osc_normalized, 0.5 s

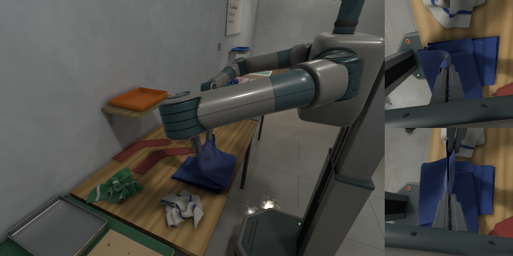R 498 70 945, -20 45 -87, 97 -3 -24, 4. L 496 201 943, -22 -9 -97, 98 1 -22, 3. Base. Camera 193 889 1479, 38 -79 -48, -90 -43 -1

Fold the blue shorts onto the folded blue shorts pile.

[0.203, 0.003, -0.201, 0.003, 0.033, 0.004, 0.98, 0.203, 0.003, -0.207, 0.002, 0.035, -0.003, 1.00, 0.000, 0.000, 0.000]
